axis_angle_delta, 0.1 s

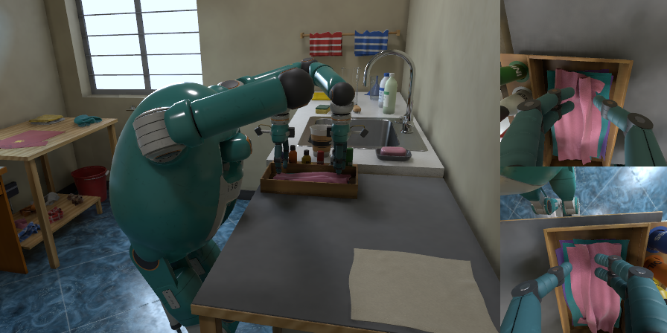R 236 180 74, -1 1 -100, -5 100 1, 32, tips 0 -26 145, 12 24 146, -12 24 147. L 422 205 76, 0 2 -100, 5 -100 -2, 27, tips 0 23 145, 12 -21 147, -12 -21 147. Base. Camera 516 -1000 524, -29 89 -35, 95 30 -4

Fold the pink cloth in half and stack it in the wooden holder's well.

right position: 0.0 0.2 -0.3; rotation: 1.00 0.00 0.01 0.8; gripper: 2.1; thumb: 0.0 0.9 -0.2; index: 0.0 -0.7 -0.1; middle: 0.0 -0.7 -0.1
left position: 0.0 0.3 -0.4; rotation: 1.00 0.01 0.00 0.8; gripper: 1.7; thumb: 0.0 -0.4 0.0; index: 0.0 0.5 0.0; middle: 0.0 0.5 0.0
base: 0.0 0.0 0.0
